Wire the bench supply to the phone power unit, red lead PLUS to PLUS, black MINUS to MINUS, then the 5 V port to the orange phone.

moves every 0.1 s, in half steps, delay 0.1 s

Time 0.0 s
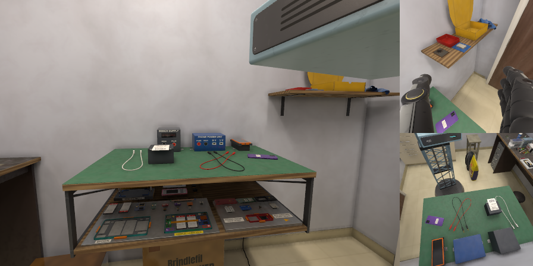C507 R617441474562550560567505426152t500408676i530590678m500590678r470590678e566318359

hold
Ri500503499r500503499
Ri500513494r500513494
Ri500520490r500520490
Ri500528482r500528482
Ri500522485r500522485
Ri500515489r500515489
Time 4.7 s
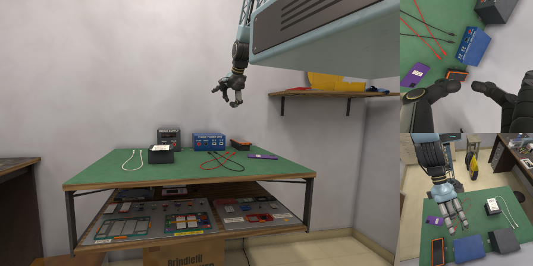C507 R537493500488583555447448567020t500477658i530624658m500520660r470624658e559339398

R471546484492436470500
R479540485494438472500i500502498r500502498
R483536486493442474500
R486534489495446476500
R488530491497452477500
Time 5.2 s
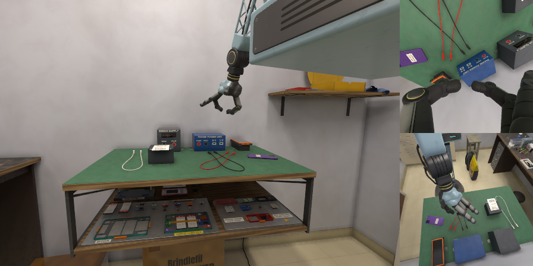C507 R530505496484590542408471528019t500477658i530623659m500520660r470623659e562345406

R491528492498456479500
R493522494497460483500i500503497r500503497
R497518495499464485500
R499516496499470487500
R497512497500476490500
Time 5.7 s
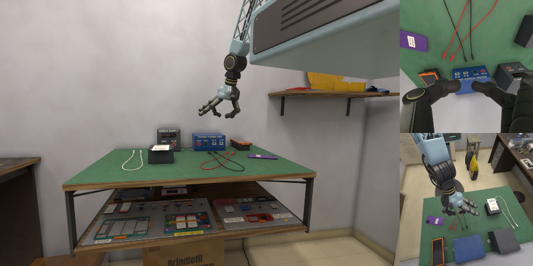C507 R529511494486593534401489489019t500477658i530622659m500520660r470622659e566350412

R496510499500482492500
R500506500499486494500
R500504500
R500502498
R500500498500500500500
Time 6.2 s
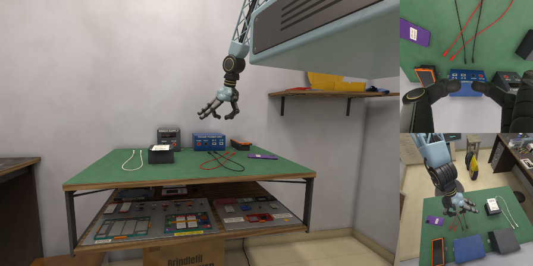C507 R528513494486594532402493479019t500477658i530622659m500520660r470622659e567352414

hold
R500500500
hold
R501516504500504500500
R506538509500512500500
R508566518498522502500
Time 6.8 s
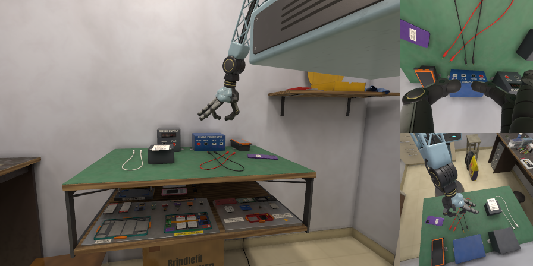C507 R529517494488594532402493482019t500477658i530622659m500520660r470622659e564354416

R511582525498528502500
R515590526498532500500
R515592526498532500500
R513592527498532500500
R517592528498532500500
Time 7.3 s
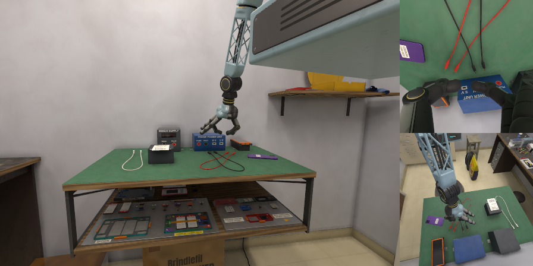C507 R532540501496595532401492510019t500477658i530622659m500520660r470622659e550372426

R514576521500528500500
R509556514500520498500
R504534509500512498500
R505520507500508500500
R502510502
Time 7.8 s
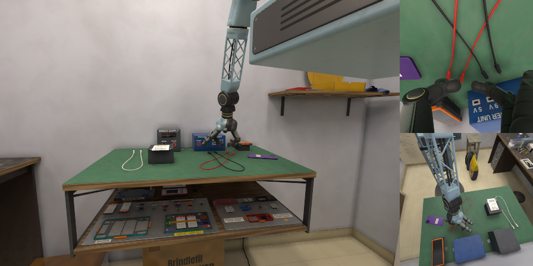C507 R535553505502595531404493527019t500477658i530622659m500520660r470622659e542385430

hold
hold
hold
R504516511
R508534522
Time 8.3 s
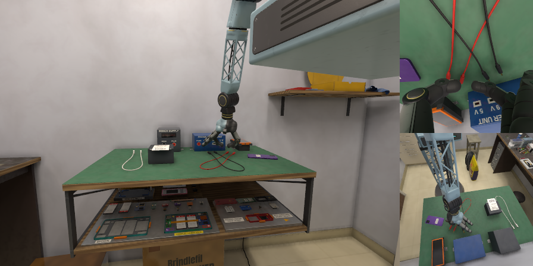C507 R535555506501595531404493527019t500477658i530622659m500520660r470622659e542386431

R509550524
R506550518
R502536509
R500520502
R500520500502500500500
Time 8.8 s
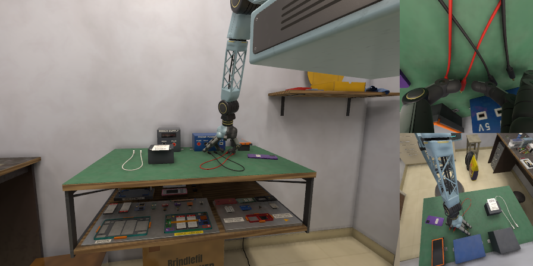C507 R536563510502595531404493527019t500478657i530622659m500520660r470622659e543395435

R500522500
hold
Rt500498503
hold
R500520498501500506500
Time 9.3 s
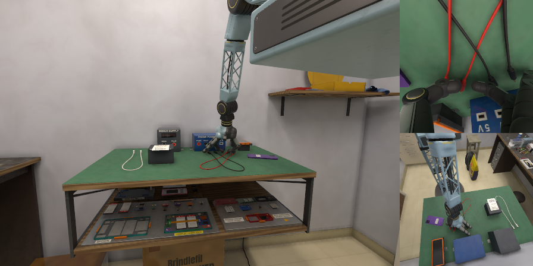C507 R536563510504595531404496527018t500478656i530622659m500520660r470622659e540396434

Rt500497503
hold
R499518496t500497504
R493512476
R488506459t500497504
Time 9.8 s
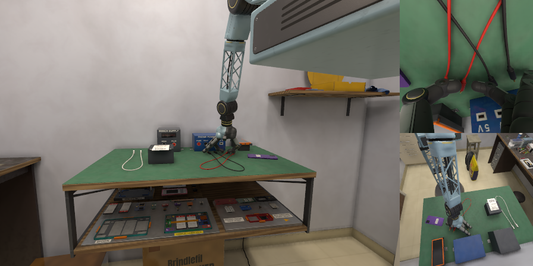C507 R536563509504595531404495527019t500478657i530622659m500520660r470622659e540396434

R489506465
Rt500499501
hold
R500500500t500500499
hold
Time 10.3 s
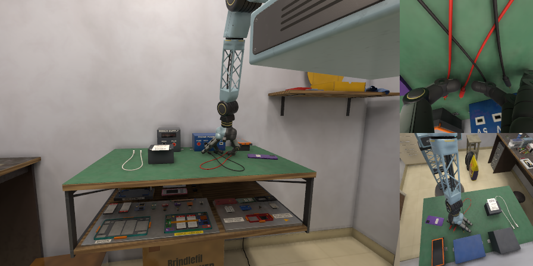C507 R535564504502595531404493527021t500476660i530622659m500520660r470622659e538394432

hold
Rt500501499
R500498500t500501499
R500488500
R504476499500502500500t500501499
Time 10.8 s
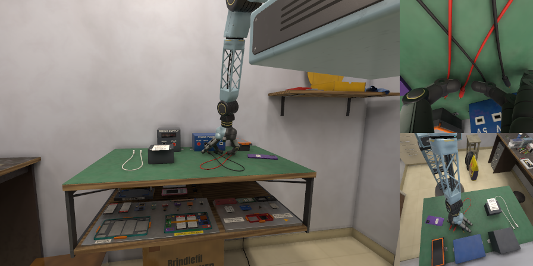C507 R534563504502595531404493527020t500476659i530622659m500520660r470622659e538393432

R529476500500510500500
R555486502500518500500
R559506502500518500500
R545522501500514500500
R523528499
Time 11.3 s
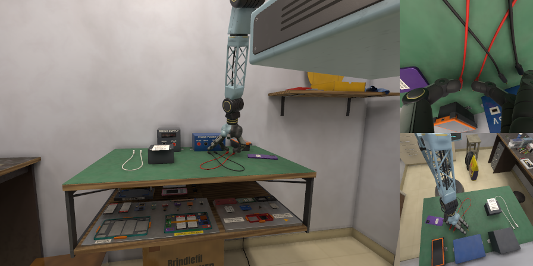C507 R545562504505595531408493539020t500477658i530622659m500520660r470622659e542391433

R508520502
R502512502i500502498
R500508500i500502498
Ri500502498
Ri500504496
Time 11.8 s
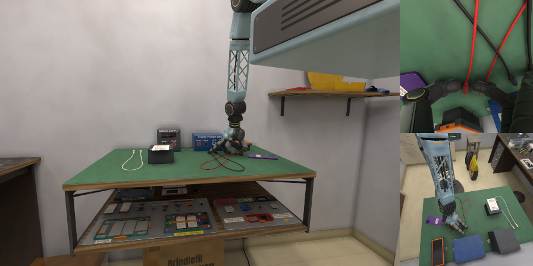C507 R546564504504595531408491539019t500477658i530624657m500520660r470622659e543393434

Ri500502498
Ri500504496
Ri500502498
R496504499
R497502497i500502498
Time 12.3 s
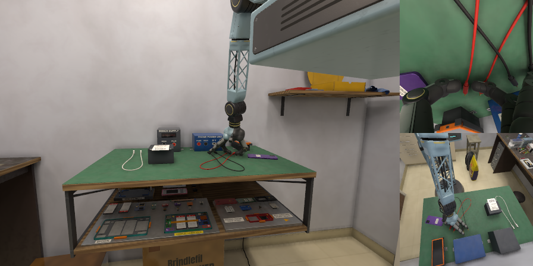C507 R546565504505595531408492539019t500478657i530626656m500520660r470622659e543394434

hold
R497502497t500499501
Ri500501498
Ri500501498
Ri500501498
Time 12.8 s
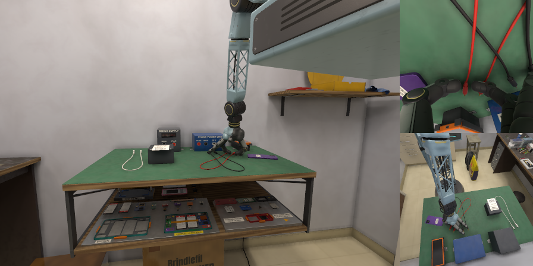C507 R546564504505595531408492539019t500477658i530626655m500520660r470622659e542393434

Rt500503500i500499501m500497500r500502498
Rt500505500m500495500
hold
Rt500504500m500495500r500503497
Rt500503500m500495500
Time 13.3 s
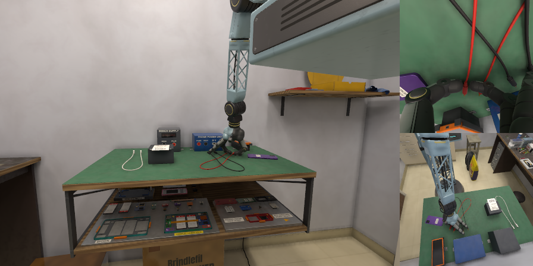C507 R546564504504595531409491540010t500482658i530625657m500515660r470621660e542393434

Rt500503500m500495500
Rt500504500m500495500
Rt500504500m500495500
Rt500500499m500499499
Rt500501498i500498502m500495496r500502499
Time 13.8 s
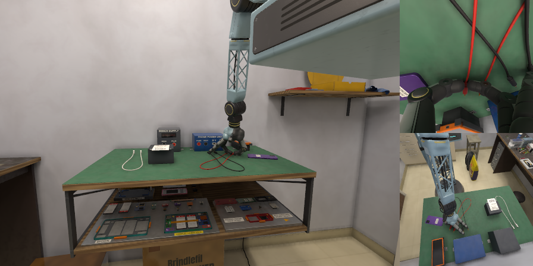C507 R546564504505595531409491540004t500484658i530625657m500512661r470621660e542393434

Rt500502498i500493506m500494496r500497502
Rt500503498i500490508r500494505
Rr500492506
R500504498499500496500i500493506r500492506
Ri500492506
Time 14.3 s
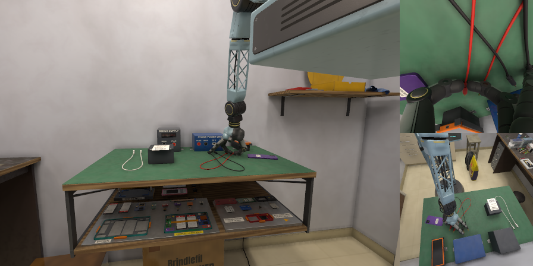C507 R546564504504595531409491540004t500483658i530622660m500511660r470614666e543393434

Rr500493504
Rr500494504
Ri500492506r500494504
R498500498t500508495m500488493r500496502
R500490498t500516491m500477485r500499500
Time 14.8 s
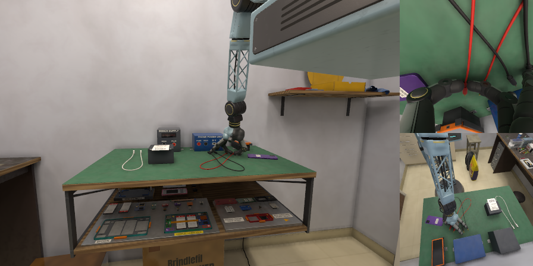C507 R546564504504595531409490541004t500483658i530619662m500511660r470605671e543393434

R498478498t500523485i500492506m500467474r500499500
R492464498499496496500t500523484i500492506m500466473r500495502
R480452496498494498500t500523484i500492505m500469477r500492504
R465442492498488498500t500518488i500492505m500480487r500491504
R445440490498484498500t500514492i500492505m500484491r500491504
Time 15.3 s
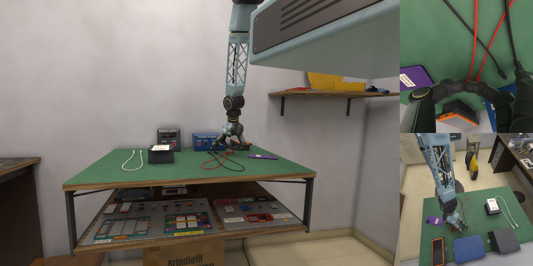C507 R543556503505595531408492538000t500487657i530608669m500504656r470599674e542387431

R424442490500478500500t500515490i500492505m500482489r500493503
R442464492500484500500t500517489i500492504m500478486r500497502
Rt500520486i500496502m500475482r500501500
Rr500502499
Ri500499500m500474481r500503499
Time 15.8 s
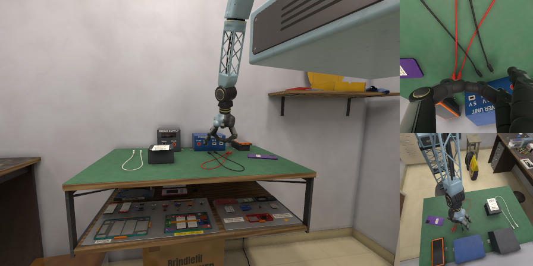C507 R531547502502595531404493526000t500487658i530598675m500504656r470593677e539379426

Rt500516488i500494503m500479485r500494502
Rt500512491i500491504m500484490r500491503
Rt500511492i500510494m500486491r500511495
Rt500512492i500521487m500485491r500522489
Rr500522488
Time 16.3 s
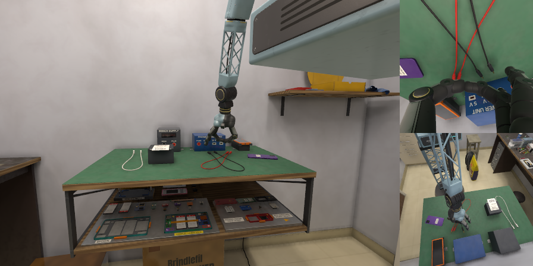C507 R531547502502595531404493526000t500487658i530602672m500504656r470601674e540379426

Ri500520486r500521486
Rt500513492i500514490r500518486
Ri500510492r500514489
Ri500506495m500484491
hold
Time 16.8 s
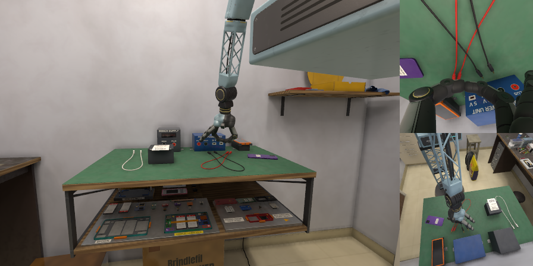C507 R531547502502595531404493526000t500487658i530624658m500504657r470625657e540379426

hold
hold
R506510499t500499499i500499501m500508503r500498502
R515524499500502500500t500495499m500512503
R525540499498504500500t500491500m500516503
R529548498498506500500t500490500i500499501m500514502
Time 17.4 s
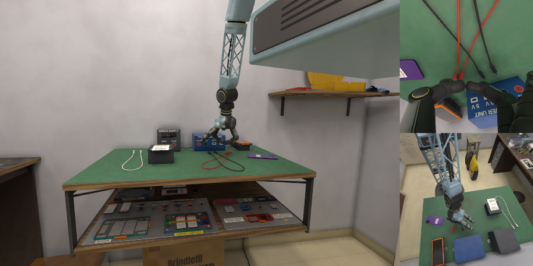C507 R534551502502595531404493528007t500483658i530625656m500514659r470625657e540382428

R529550498500506500500t500493500m500508501
R523546499500504500500
R513540499
R506534499500502500500
R502524500
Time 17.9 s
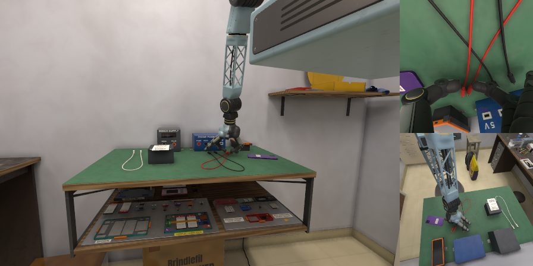C507 R539562501503595530405494531021t500477657i530625657m500521660r470625657e540391432

R500516500t500501501m500499500
R502508498
R502504500t500501500
R500502500
hold
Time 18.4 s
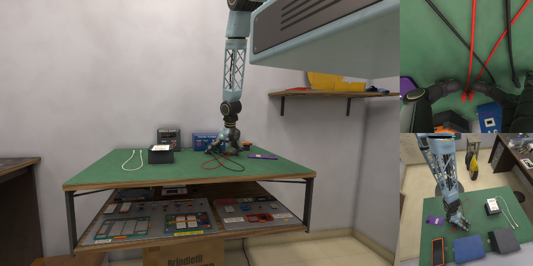C507 R539565501503595530405494531020t500477658i530625657m500521660r470625657e539393433

hold
Rt500502500m500497500
Rt500504500m500495500
Rm500495500
Rt500504501m500495500
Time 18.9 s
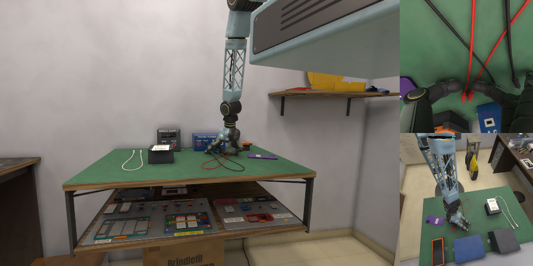C507 R539565501503595530405493531016t500479657i530625657m500519660r470625657e539393433

Rt500503501m500500499
Rt500503500
Rt500504500
hold
Rt500503500
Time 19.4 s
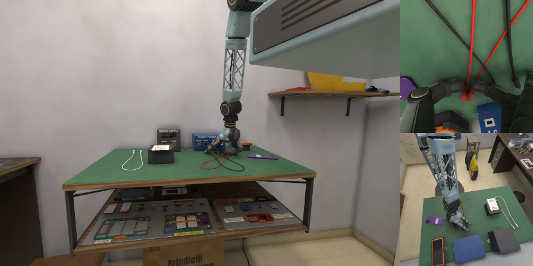C507 R539565501503595530405493531011t500484658i530625657m500519660r470625657e539393433

Rt500503500
Rt500503500
Rt500503500
Rt500503500
Rt500503500
Rt500503500
Rt500503500
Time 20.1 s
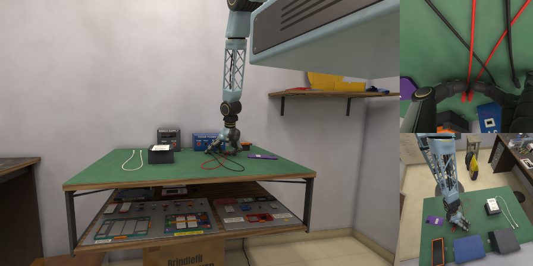C507 R539565501503595530405493531006t500490658i530625657m500519659r470625657e539393433

Rt500503500
Rt500503500
Rt500503500
Rt500499500i500499501m500498500
Rt500501498i500496504m500495498r500497502
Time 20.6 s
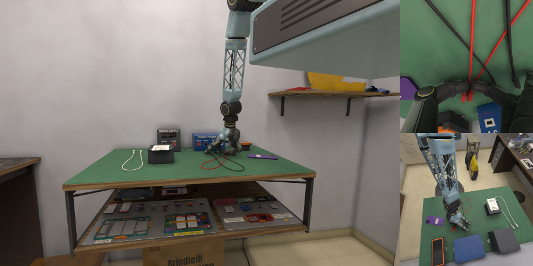C507 R539565501503595530405493531002t500494658i530625657m500519659r470625657e539393433

Rt500502497i500493506m500492497r500493506
Rt500503498i500493506r500493506
Ri500492506r500492506
Ri500492506m500497499r500492506
Ri500492506r500492506
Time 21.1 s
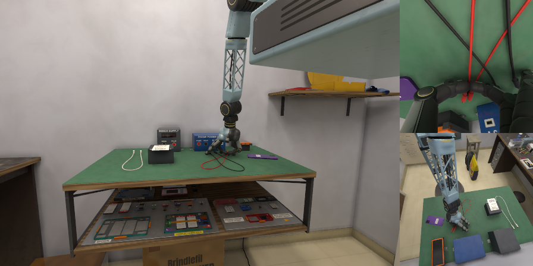C507 R539565501503595530405493531000t500494656i530618663m500515658r470615665e539393433

Ri500492506r500492505
Rm500496499r500492505
R502500500i500492506m500495498r500494504
R504496501t500503498r500493504
R510492500500498498500i500492506
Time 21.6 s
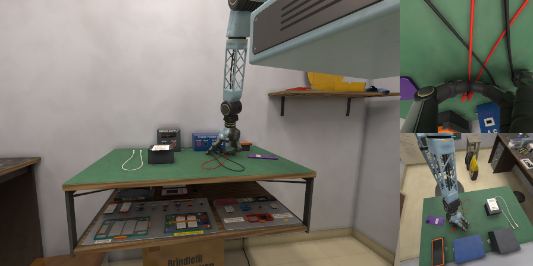C507 R539564501502595530405493531000t500494657i530614666m500514658r470604672e540392433

R521492498500494498500r500497501
R531494498500488498500r500498501
R539498498502484498500r500497501
R537502498502486498500
R528504496500490500500r500497501
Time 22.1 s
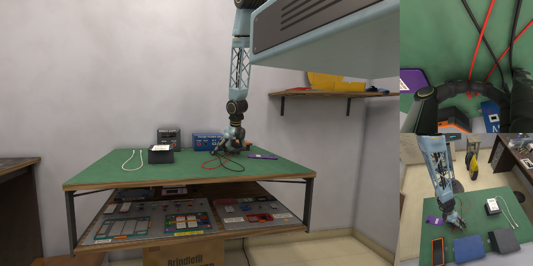C507 R546563501501595531403493523000t500494657i530609670m500514658r470599675e546390434

R515506499500494500500r500497501
R508506500
hold
hold
hold
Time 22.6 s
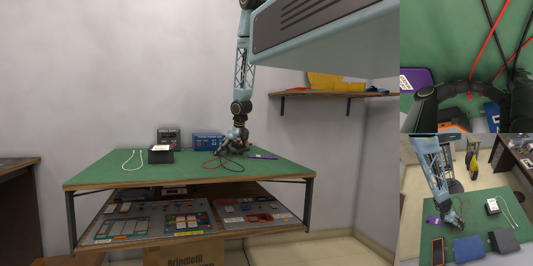C507 R549564501498595532402492519000t500494657i530611668m500514658r470595676e551390435

Rt500502499i500498501r500501500
Rt500496500i500503498m500499499r500511494
Rt500487501i500514488m500504501r500517491
Rt500484501i500512490m500506501r500522487
Ri500509493m500506502r500519487
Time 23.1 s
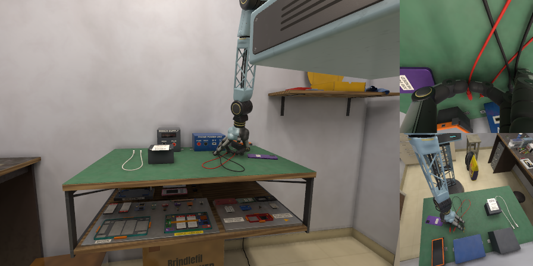C507 R549564500499595531402492519008t500485657i530617663m500517659r470611668e551391435

Rr500513490
Ri500505496r500508493
Ri500504496
hold
Ri500503497r500502498
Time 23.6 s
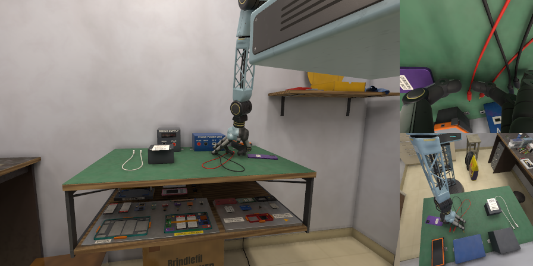C507 R549564500499595532402493519019t500478657i530621660m500520660r470623659e550391435

Ri500505496
hold
Ri500503497
hold
R500500502500498500500
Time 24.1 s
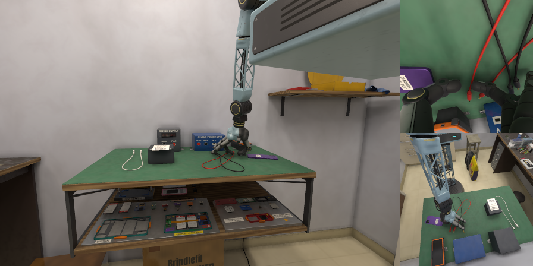C507 R549564500499595532402493519019t500478658i530625657m500520660r470623659e550391435

R500496508500494500500
R501492516500488500500
R498492526500482500500
R498498530500478500500
R499504533500478500500
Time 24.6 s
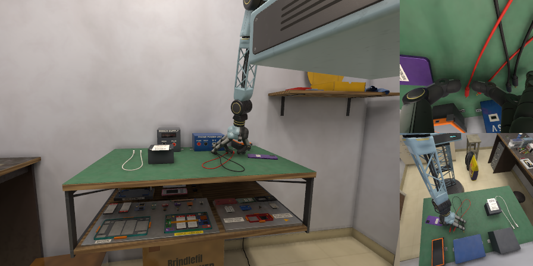C507 R548563505496595531400493507019t500478658i530625656m500520660r470623659e558391437

R500506529500482500500
R501508516
R499508504
R498506500
hold
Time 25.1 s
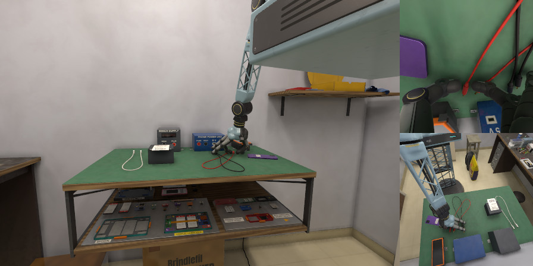C507 R548565509494595531400494499019t500478657i530625656m500520660r470623659e564394439

R500502500
hold
Rt500499501
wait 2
R499502504
R499504506
